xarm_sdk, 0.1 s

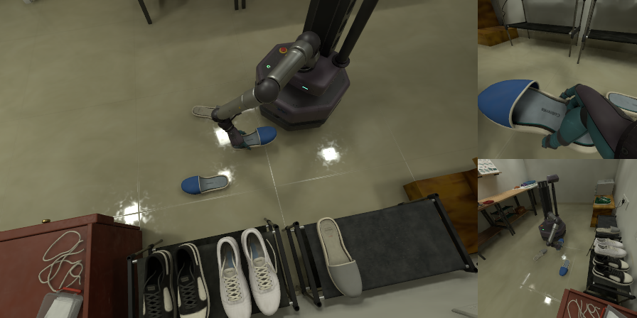R 482 -38 108, -44 34 -83, 61 79 0, 59, tips 14 -3 125, 14 97 126, 6 45 63, -10 42 56, -22 42 51. Base. Camera 946 308 1308, -27 -25 -93, -61 79 -3
arm.set_servo_cartesian([482.4, -38.3, 107.6, -179.8, -33.9, 142.4])
arm.set_gripper_position(520)
arm.move_thumb(14.4, -2.9, 124.6)
arm.move_index(14.1, 97.1, 125.7)
arm.move_middle(6.3, 44.7, 63.0)
arm.move_ring(-10.2, 42.2, 56.0)
arm.move_little(-21.8, 42.0, 50.6)
base.move(0.0, 0.0, 0.0)

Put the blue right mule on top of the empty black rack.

arm.set_servo_cartesian([482.4, -38.3, 109.0, -179.7, -34.3, 142.5])
arm.set_gripper_position(390)
arm.move_thumb(16.0, 14.0, 125.9)
arm.move_index(15.9, 79.5, 128.0)
arm.move_middle(6.3, 44.4, 63.1)
arm.move_ring(-10.1, 43.7, 55.3)
arm.move_little(-21.4, 42.0, 50.4)
base.move(0.0, -0.3, 0.0)
